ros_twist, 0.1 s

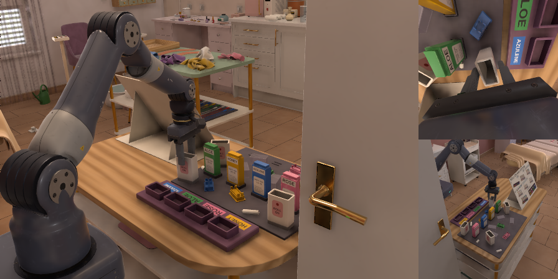R 592 141 88, 0 0 -100, -99 -15 0, 45. Base. Camera -258 -742 647, 68 63 -38, 66 -75 -5

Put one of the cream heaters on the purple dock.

twist: {linear: {x: 0.000, y: 0.000, z: 0.000}, angular: {x: 0.02, y: -0.03, z: 0.00}}
gripper: {position: 0.010}
cmd_vel: {linear: {x: 0.000, y: 0.000}, angular: {z: 0.00}}
